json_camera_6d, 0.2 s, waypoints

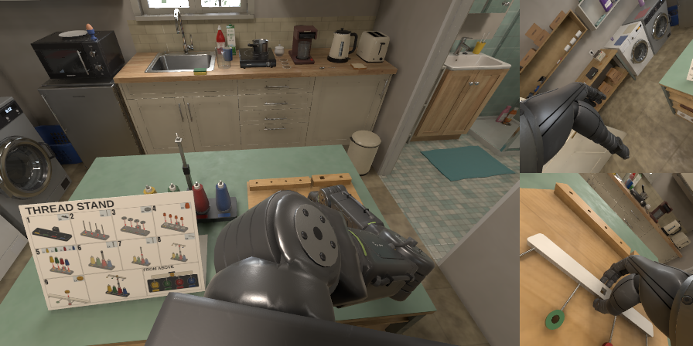R 193 139 903, 0 74 67, -9 -67 74, 28, tips 13 18 104, 20 58 105, 5 59 105, -8 34 55, -17 33 50. L -417 224 -29, 0 74 67, 99 12 -13, 81, tips 13 10 103, 18 -89 104, 3 -90 105, -11 -90 102, -24 -88 86. Base. Head -80 42. Camera 728, 0 -74 -67
{"right": {"position": [0.193, 0.139, 0.903], "rotation": [-0.996, 0.056, -0.068, -0.088, -0.666, 0.741], "gripper": 0.028, "thumb": [0.013, 0.018, 0.104], "index": [0.020, 0.058, 0.105], "middle": [0.005, 0.059, 0.105], "ring": [-0.008, 0.034, 0.055], "little": [-0.017, 0.033, 0.050]}, "left": {"position": [-0.417, 0.224, -0.029], "rotation": [0.172, -0.660, 0.731, 0.985, 0.115, -0.128], "gripper": 0.081, "thumb": [0.013, 0.010, 0.103], "index": [0.018, -0.089, 0.104], "middle": [0.003, -0.090, 0.105], "ring": [-0.011, -0.090, 0.102], "little": [-0.024, -0.088, 0.086]}, "base": [0.000, 0.000, 0.000], "head": [-1.397, 0.734]}

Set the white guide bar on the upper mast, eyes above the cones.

{"right": {"position": [0.193, 0.139, 0.903], "rotation": [-0.996, 0.056, -0.068, -0.087, -0.666, 0.741], "gripper": 0.021, "thumb": [0.013, 0.022, 0.104], "index": [0.020, 0.054, 0.105], "middle": [0.005, 0.055, 0.105], "ring": [-0.008, 0.034, 0.055], "little": [-0.017, 0.033, 0.050]}, "left": {"position": [-0.417, 0.224, -0.029], "rotation": [0.172, -0.660, 0.731, 0.985, 0.115, -0.127], "gripper": 0.081, "thumb": [0.013, 0.010, 0.103], "index": [0.018, -0.089, 0.104], "middle": [0.003, -0.090, 0.105], "ring": [-0.011, -0.090, 0.102], "little": [-0.024, -0.088, 0.086]}, "base": [0.000, 0.000, 0.000], "head": [-1.397, 0.734]}
